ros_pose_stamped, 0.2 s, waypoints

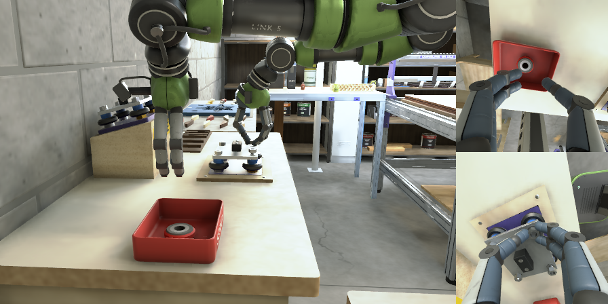R 580 -95 69, 0 0 -100, -100 2 0, 8, tips 0 -13 145, 12 13 146, -12 11 146. L 562 366 125, 0 0 -100, 38 -93 0, 32, tips 0 25 145, 12 -25 146, -12 -25 147. Base. Camera 259 896 291, 36 -90 -24, -93 -37 0
right_pose: {position: {x: 0.5798, y: -0.0946, z: 0.0693}, orientation: {x: -0.700, y: 0.714, z: 0.002, w: 0.001}}
right_gripper: {position: 0.0077}
right_thumb: {thumb_x: 0.0000, thumb_y: -0.0126, thumb_z: 0.1448}
right_index: {index_x: 0.0115, index_y: 0.0131, index_z: 0.1462}
right_middle: {middle_x: -0.0115, middle_y: 0.0113, middle_z: 0.1456}
left_pose: {position: {x: 0.5625, y: 0.3663, z: 0.1250}, orientation: {x: 0.982, y: 0.191, z: 0.000, w: 0.002}}
left_gripper: {position: 0.0324}
left_thumb: {thumb_x: 0.0000, thumb_y: 0.0248, thumb_z: 0.1449}
left_index: {index_x: 0.0115, index_y: -0.0245, index_z: 0.1465}
left_middle: {middle_x: -0.0115, middle_y: -0.0248, middle_z: 0.1465}
base: {forward: 0.0000, left: 0.0000, turn_left: 0.000}

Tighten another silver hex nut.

right_pose: {position: {x: 0.5795, y: -0.0951, z: 0.0695}, orientation: {x: -0.497, y: 0.868, z: 0.002, w: 0.000}}
right_gripper: {position: 0.0000}
right_thumb: {thumb_x: 0.0000, thumb_y: 0.0025, thumb_z: 0.1380}
right_index: {index_x: 0.0115, index_y: -0.0003, index_z: 0.1412}
right_middle: {middle_x: -0.0115, middle_y: 0.0007, middle_z: 0.1419}
left_pose: {position: {x: 0.5620, y: 0.3665, z: 0.1255}, orientation: {x: 0.982, y: 0.191, z: 0.001, w: 0.000}}
left_thumb: {thumb_x: 0.0000, thumb_y: 0.0249, thumb_z: 0.1449}
left_index: {index_x: 0.0115, index_y: -0.0250, index_z: 0.1464}
left_middle: {middle_x: -0.0115, middle_y: -0.0255, middle_z: 0.1464}
base: {forward: 0.0001, left: 0.0000, turn_left: 0.000}
